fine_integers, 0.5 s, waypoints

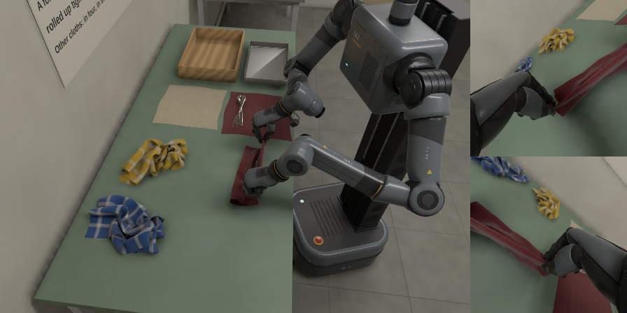R 438 3 86, 0 0 -100, 93 -38 0, 0, tips 16 37 124, 24 50 125, 6 48 125, -14 42 56. L 521 232 86, 0 0 -100, -93 38 0, 0, tips 16 -38 125, 24 -51 125, 6 -46 124, -14 -43 56. Base. Camera 729 864 963, -15 -66 -73, -98 21 1
43783,273,8613,-26068,-17493,-80,0,1638,3712,12448,2371,4981,12473,560,4812,12536,-1352,4244,5630,52063,23169,8561,-17506,26052,-62,0,1626,-3801,12483,2381,-5097,12505,560,-4624,12383,-1356,-4280,5623,0,0,0

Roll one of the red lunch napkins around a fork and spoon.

45420,-534,9780,-26067,-17494,-82,0,2041,6700,11149,2275,3528,11886,560,3442,11728,-1337,4209,5695,53771,22579,9733,-17499,26052,-48,0,2057,-6902,11094,2288,-3480,11835,560,-3533,11662,-1345,-4284,5614,0,-1,3
